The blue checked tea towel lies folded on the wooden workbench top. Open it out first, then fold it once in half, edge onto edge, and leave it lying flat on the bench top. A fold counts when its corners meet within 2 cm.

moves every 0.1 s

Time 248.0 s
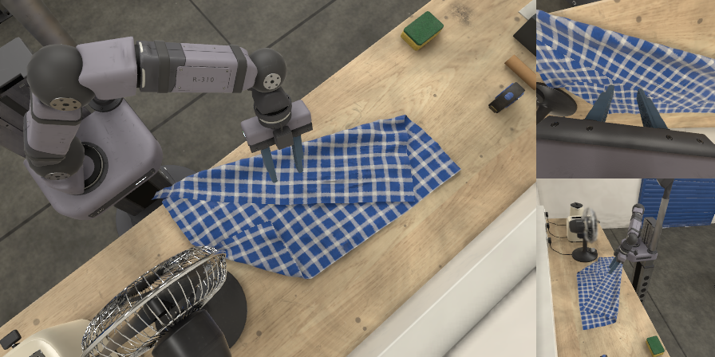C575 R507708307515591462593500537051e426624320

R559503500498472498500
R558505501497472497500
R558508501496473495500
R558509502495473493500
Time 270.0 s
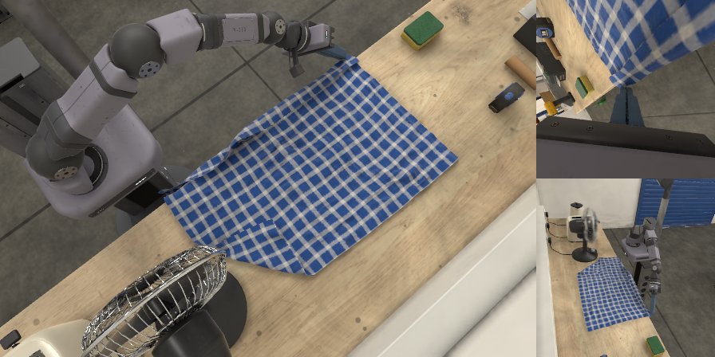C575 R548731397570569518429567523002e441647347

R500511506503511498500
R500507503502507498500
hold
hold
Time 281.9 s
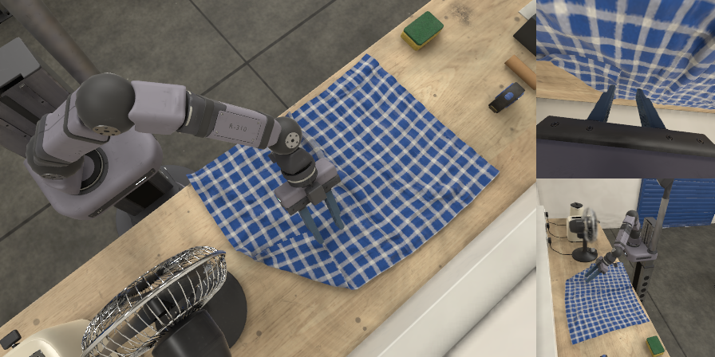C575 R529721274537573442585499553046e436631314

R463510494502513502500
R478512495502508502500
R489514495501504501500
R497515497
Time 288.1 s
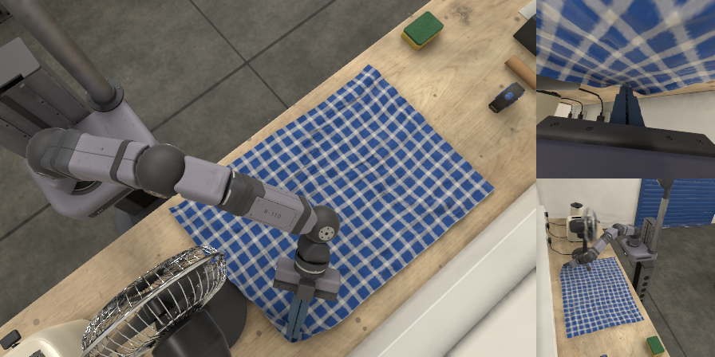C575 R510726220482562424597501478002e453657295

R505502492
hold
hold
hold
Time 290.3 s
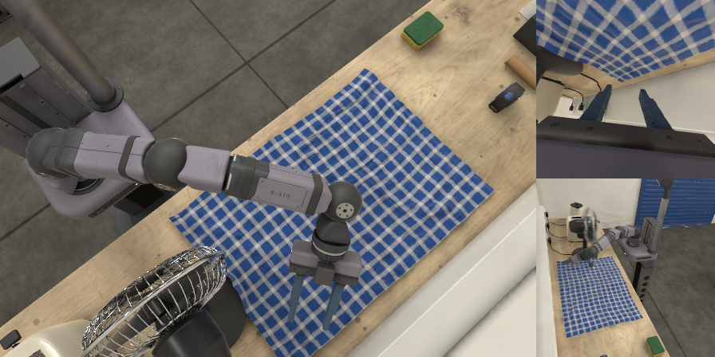C575 R517709230482562424597500477060e456660300

hold
hold
hold
R505499508502495500540
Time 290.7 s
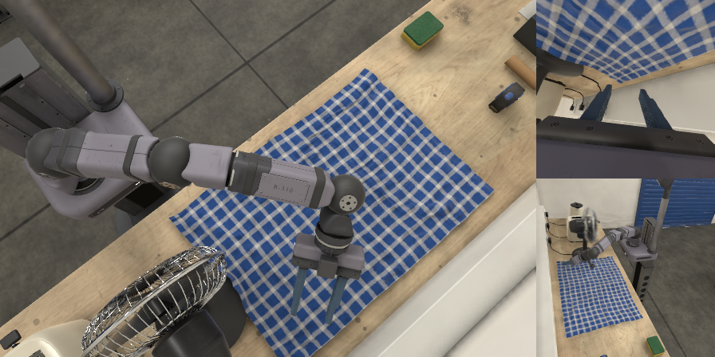C575 R518709231482562424597500477060e456662300

R510499517505490500540
R515498527508484500540
R519499535511479500528
R522499540512476500500
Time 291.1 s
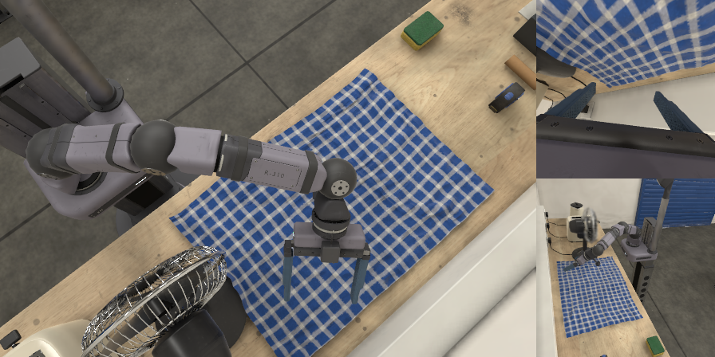C575 R525708242499570429600502500128e450649304

R523499542512475501500
R525500543511475502500
R525501543510474503500
R525502544509473503500
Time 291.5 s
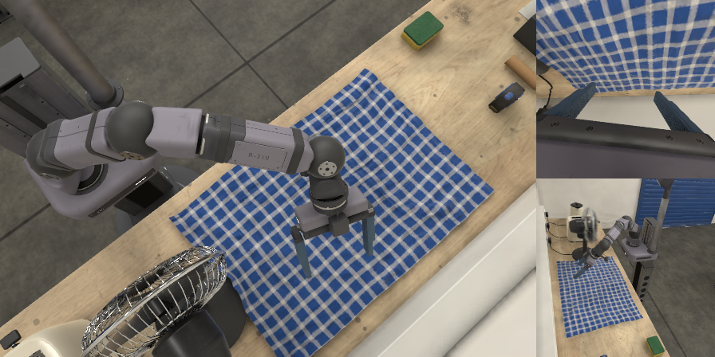C575 R535708260521581445593502538128e445640307

R525502545507473503500
R526504545505473503500
R527506545504473502500
R526508546502472501500
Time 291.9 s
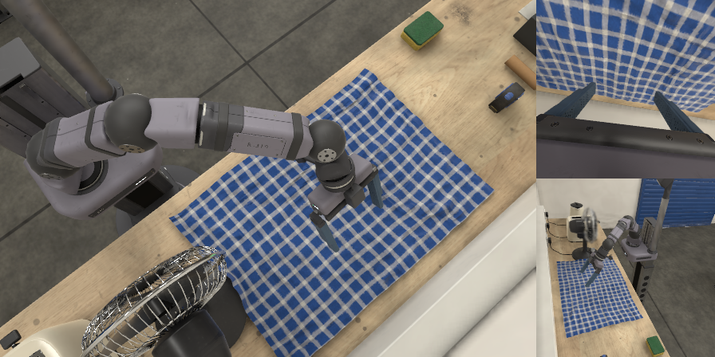C575 R545710277534586462574501568128e445640310

R526508546500472500500
R526509546499472498500
R526511545499472496500
R524513545499472495500
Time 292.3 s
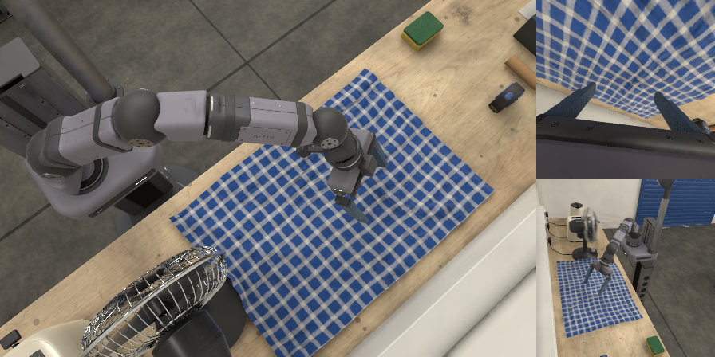C575 R558714300550585482535500594128e447643313

R523515544499473494500
R522515541499475494500
R519516535500478494500
R514515525500484495500
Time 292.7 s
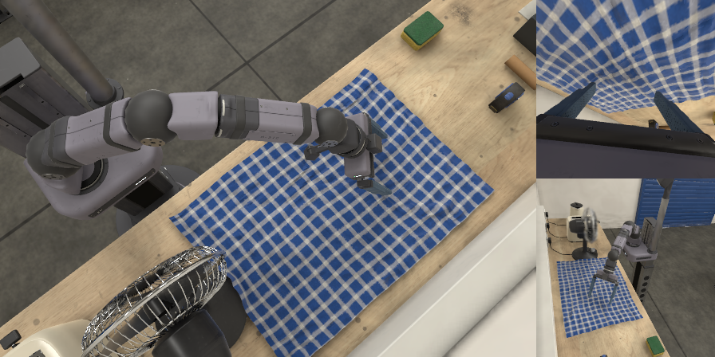C575 R568721317560580501498500600128e450647315

R508515514500491497500
R505515507
R504513502
R502508500
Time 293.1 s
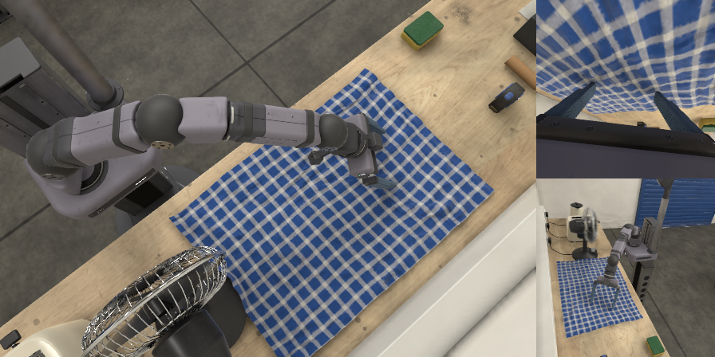C575 R570727321561579506490500599128e453652315

hold
R499501499
hold
hold
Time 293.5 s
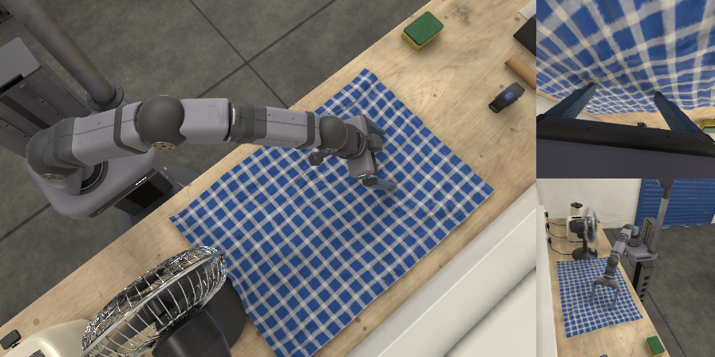C575 R570728321562579506490500600128e453652315

hold
R500501500
R500502500
R500504500
R500504500
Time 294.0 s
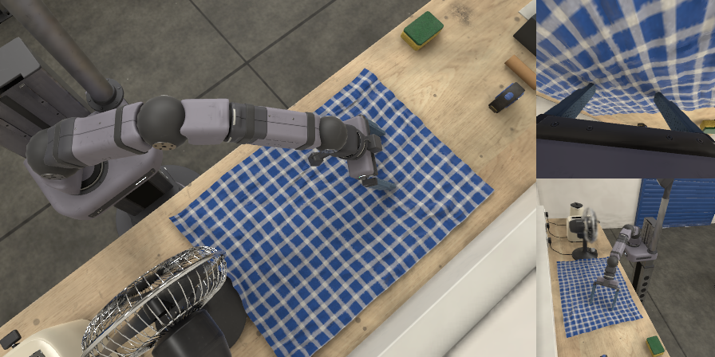C575 R570729321562578506490500600128e453652315

R500505500
R500506500
hold
hold
R502506503500499500500
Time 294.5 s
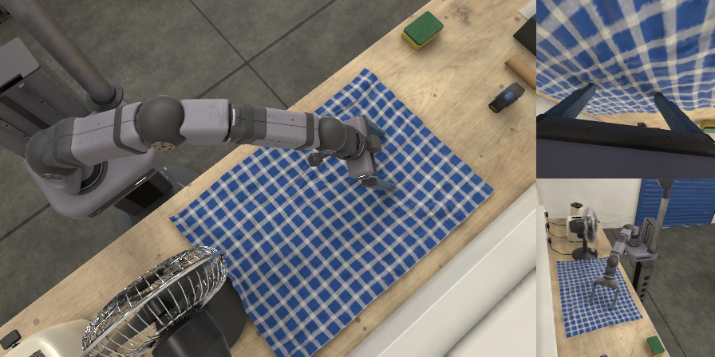C575 R571729321562578506490500600128e453652315

R507506507500499499500
R511507511500500498500
R514507514500500497500
R514507515500500496500
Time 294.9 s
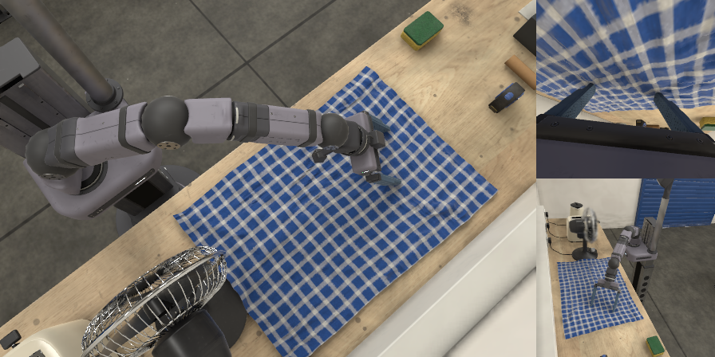C575 R575729325565575507490500599128e455655317

R514506515500500497500
R514507515500499497500
R515506515500499497500
R513506514500500497500
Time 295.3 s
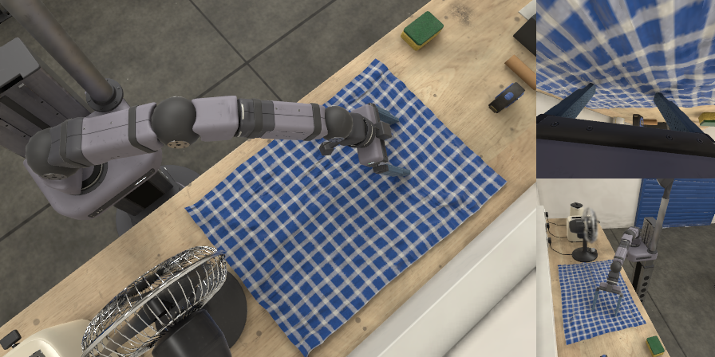C575 R581729330570571508489500599128e457662319

R511506512500500497500
R507506508
hold
hold
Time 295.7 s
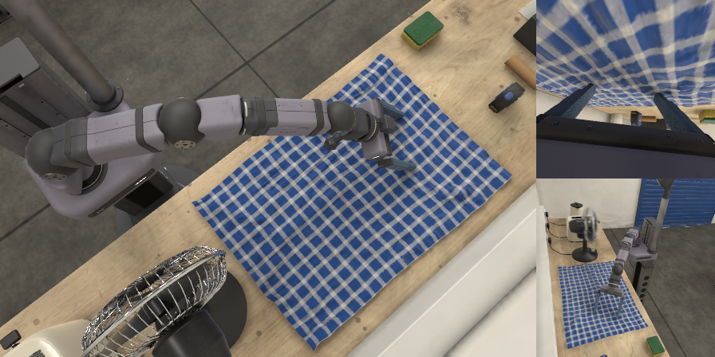C575 R584729334572569508489500599128e458665321

hold
R500495501
R500488505500499500490
R498483520500496498490
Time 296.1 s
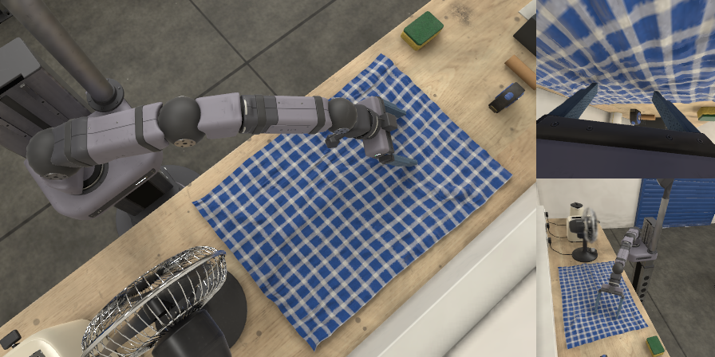C575 R584726334572569508489500599120e458664321

R494484536501492498460
R494487547501489497460
R494492551501488497460
R493496554501487496464
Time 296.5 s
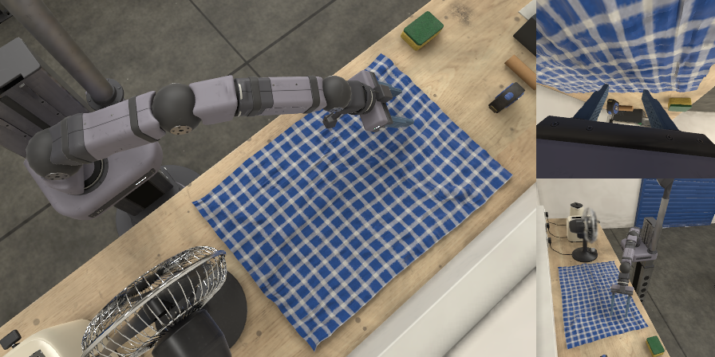C575 R582721356573565521472500596059e456661326

R492498555501487496500
R492501553502487496500
R491503552502488497500
R491505547502489497500
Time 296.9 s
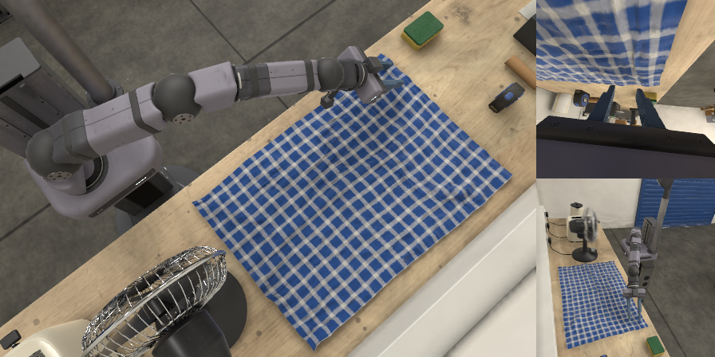C575 R578721376571561534457500590046e455663332

R492506541502490497500
R496508527501493498500
R499512516501496499500
R502512507
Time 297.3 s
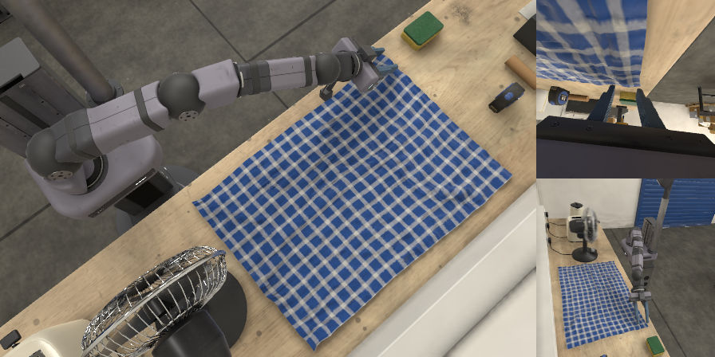C575 R576726389569559543447500585046e456668336

R503512503
R502507501500500500500
hold
hold
hold
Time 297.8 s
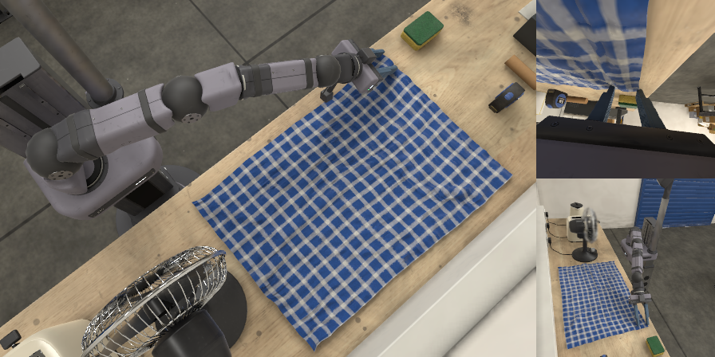C575 R577728390569558543447500585046e457672336

R501501500
R500502500
R500503500
hold
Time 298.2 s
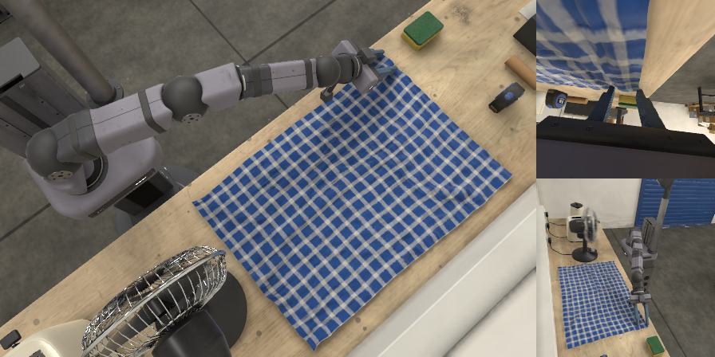C575 R577728390569558543447500585046e457672336

R500503500
hold
R500504500500500501490
hold
hold
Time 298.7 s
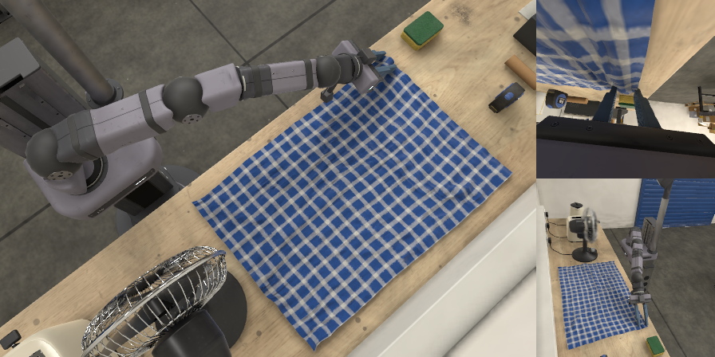C575 R577728390569558543447499585036e457673336

R499503500
R499504500499500500490
R499504500500500500490
hold
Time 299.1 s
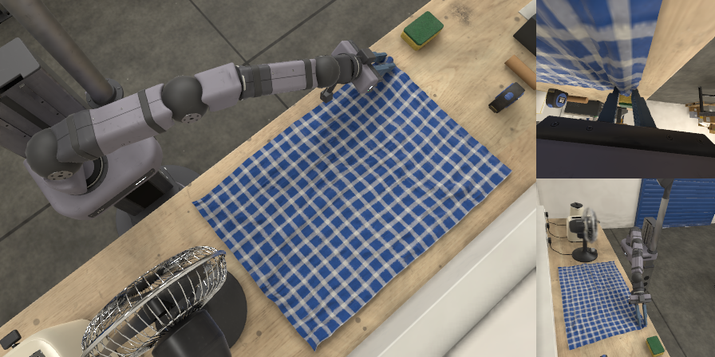C575 R577728390569558543447500585026e457672336

hold
R499504500499500501490
R499504500499500501490
hold
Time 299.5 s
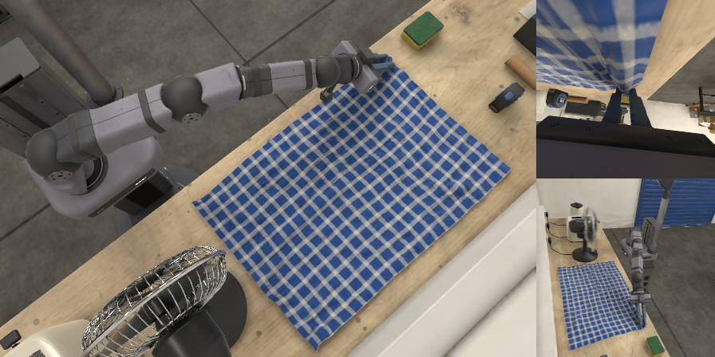C575 R577728390569558543447500585017e457672336

hold
R499504500500499501492
R499504500500499501492
R500504500500500501495
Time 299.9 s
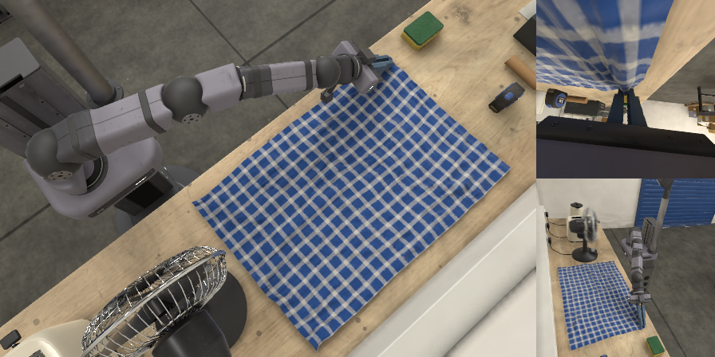C575 R577728390569558544447500585006e457672336

hold
R499504500
hold
hold
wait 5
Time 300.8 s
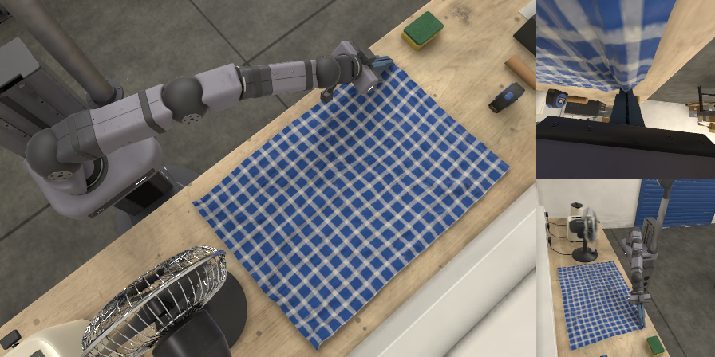C575 R577728390569558543447500585003e457672336

R494496495499500501500
R488489490498500502500
R482479484498500503500
R477474480498499503500
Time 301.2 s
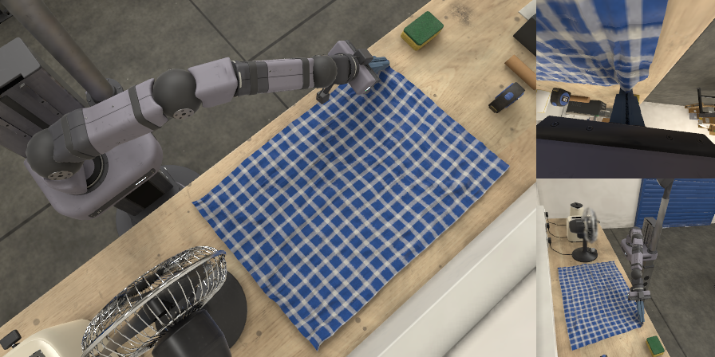C575 R573724386568560542447500585003e454661334

R475471479498499503500
R475471478498500503500
R475472478498500503500
R475473477498499503500
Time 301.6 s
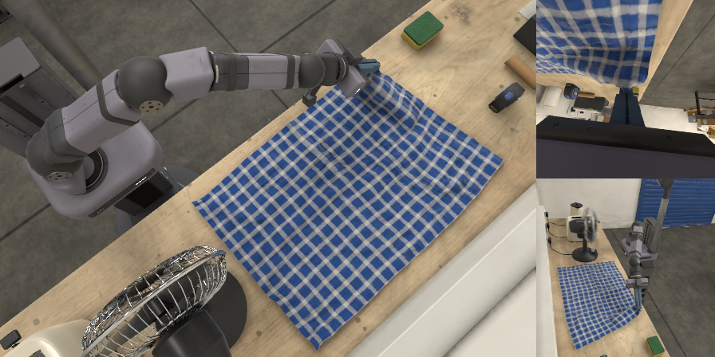C575 R562711377566563541447500585003e445643329

R474474477498499503500
R474474476498500503500
R475474476498500503500
R475475475498500503500
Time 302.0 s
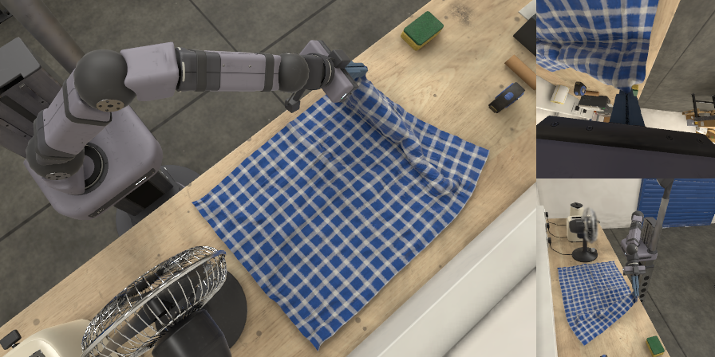C575 R551699366563567540446500584003e434630323

R475475475498500504500
R475475474498499504500
R476476473498499503500
R476477473498500503500
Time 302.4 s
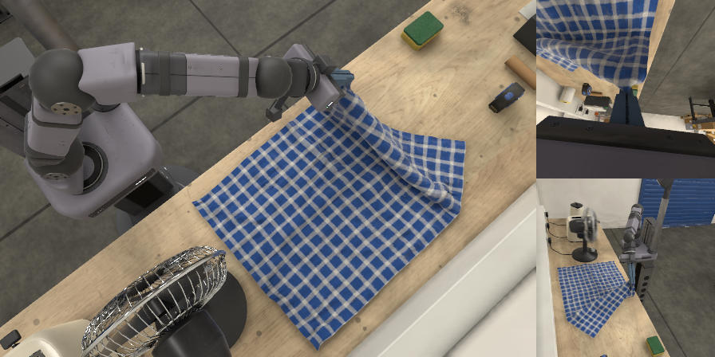C575 R540689355560570539446500584003e423622318

R475478473498500503500
R474480472498500503500
R472485471497500504500
R470490471497499504500
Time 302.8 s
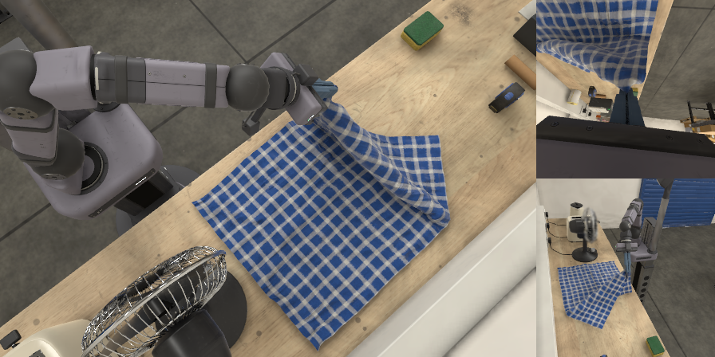C575 R528680343556574536446500584003e412617314

R469497472498499504500
R469502474498500503500
R475505480498500502500
R483505487498500502500
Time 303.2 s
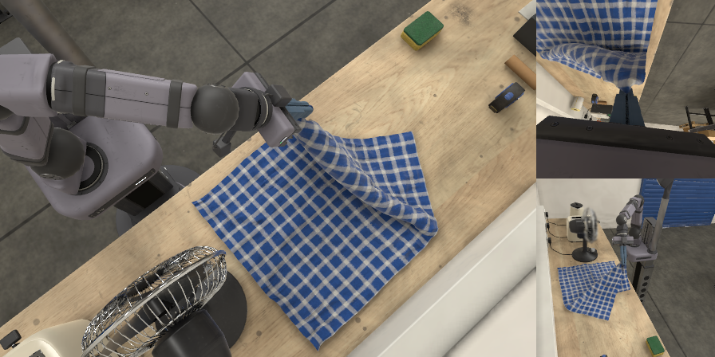C575 R517679333554577535445500584003e402614312

R492503494
R498501498
hold
hold
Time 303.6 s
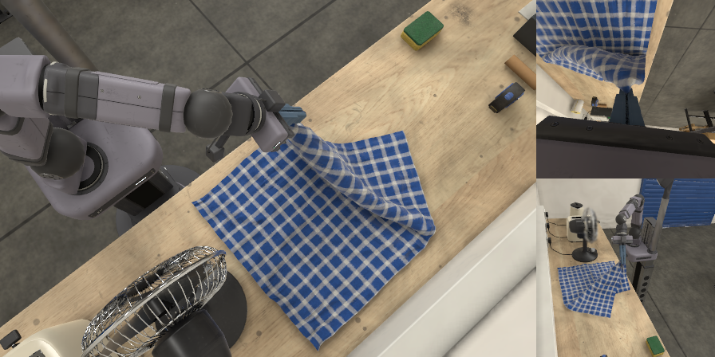C575 R513681331552578534445500584003e401614312

hold
hold
hold
hold
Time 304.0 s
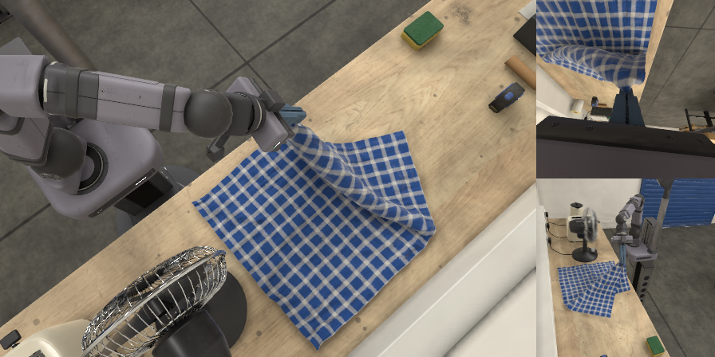C575 R513681331552578534445500584003e401614312

hold
hold
hold
R494503493499500501500
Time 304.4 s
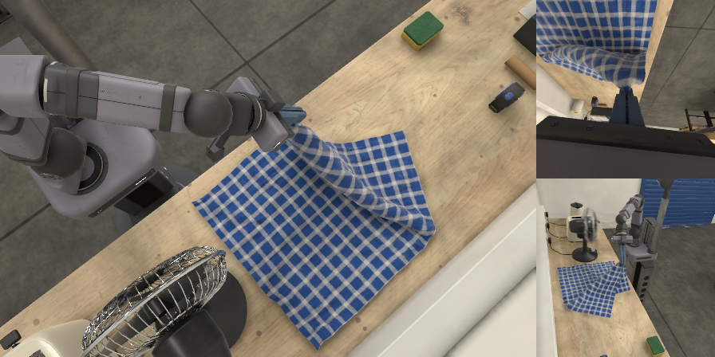C575 R513681330552578534445500584003e401614312

R486507485499500503500
R480510478498500504500
R476512474497500504500
R474513474497500504500
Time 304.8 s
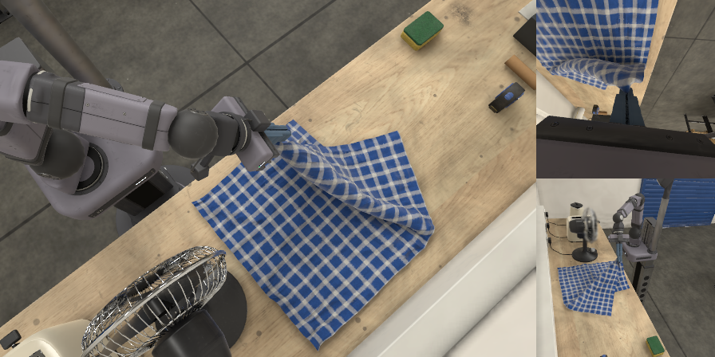C575 R504685321548582532445500584003e396613312

R473514474497500505500
R473516475497500504500
R473518477497500504500
R472518479497500504500
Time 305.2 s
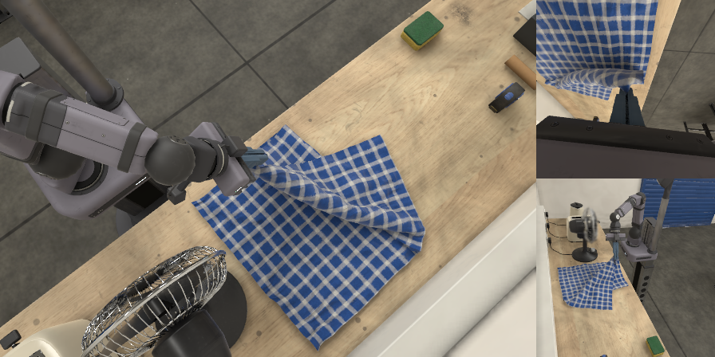C575 R492692311543585529445500584003e391613312

R472519480498499504500
R473521482498499503500
R474523483498500502500
R474525485498500502500
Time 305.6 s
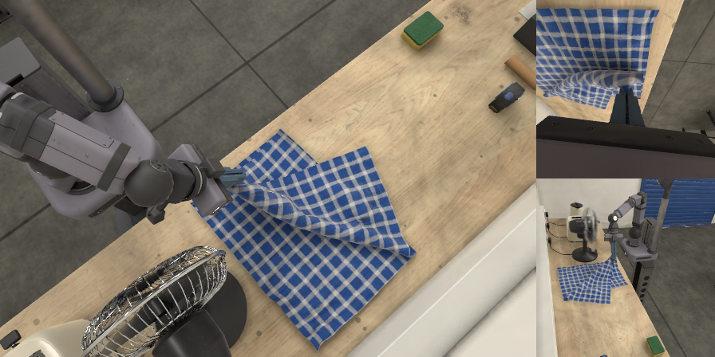C575 R480702303540587527445500583003e387613314

R474525486
R476527487
R476528488499500501500
R477528489
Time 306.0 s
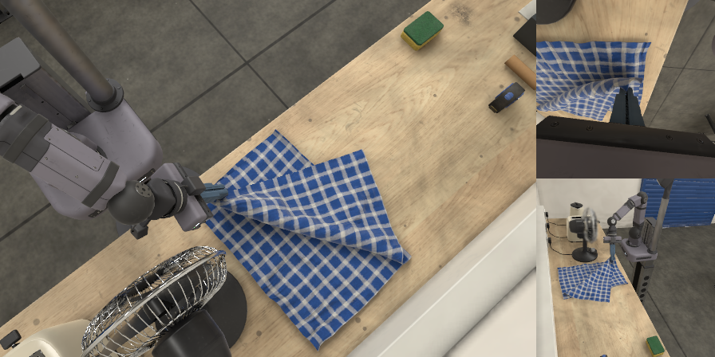C575 R469713298539588527444500583003e385613315

R478527490
R483522492
R488516495
R494508497
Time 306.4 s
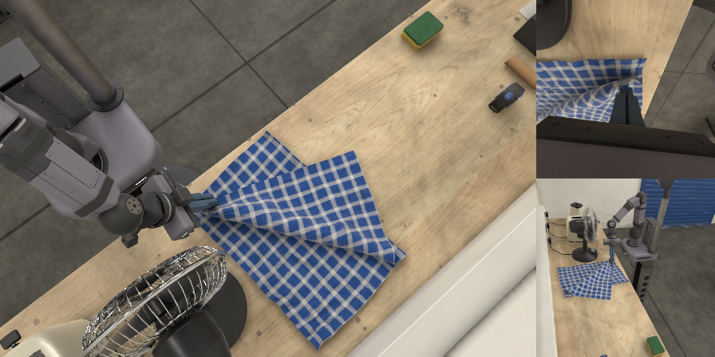C575 R463721295539588526444500583003e387613314

R498502499
hold
hold
R500500500
R500500500500500500537
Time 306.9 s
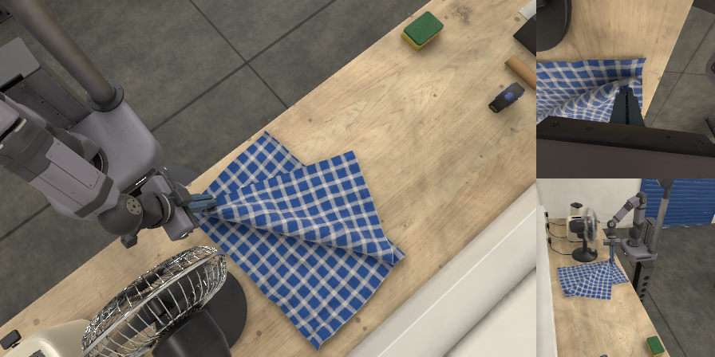C575 R463722295539588526444500583003e387613314

hold
hold
hold
hold
hold
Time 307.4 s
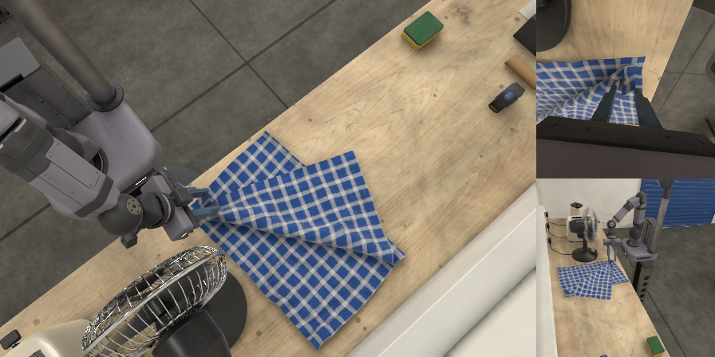C575 R463722295539588526444500583040e387613314

R500495500
R501486500
R509481504499506502505
R524483509498515504500
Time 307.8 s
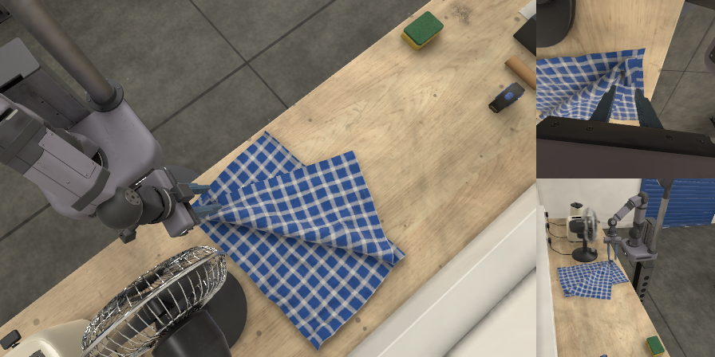C575 R465716296539589523450500587045e384613316

R534487513499520504500
R537489514499522504500
R537489513499523504500
R538488514500524503500
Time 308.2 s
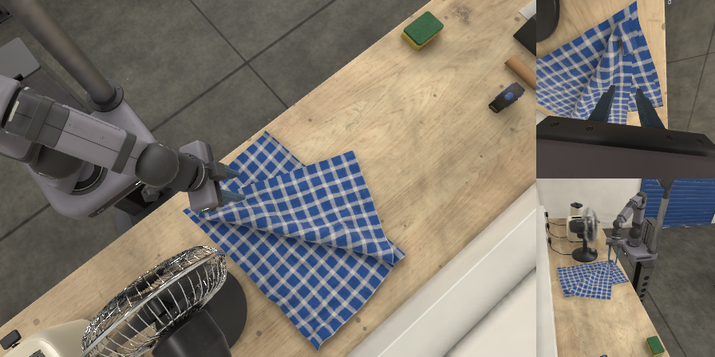C575 R481711301537592507480500598045e387613314

R538488514501524502500
R540489515501525500500
R542492516500527499500
R543496516500528497500
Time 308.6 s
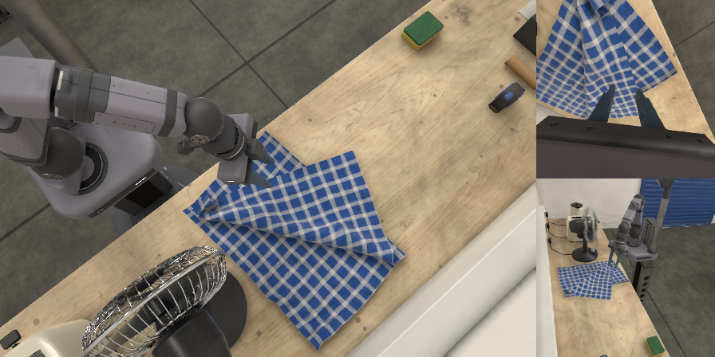C575 R499707308537593492518501598045e399614313

R543500515500527495500
R542503515499527494500
R542507515497527493500
R541511515495526491500
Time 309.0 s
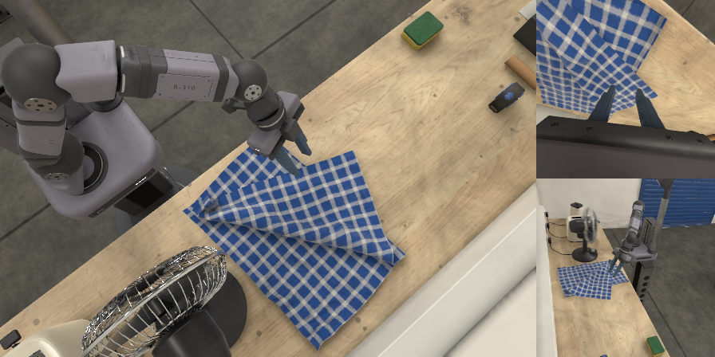C575 R516708313538589476551502586045e418619319

R540513515494525490500
R538514515493524490500
R537515515491523491500
R532513513491520492500
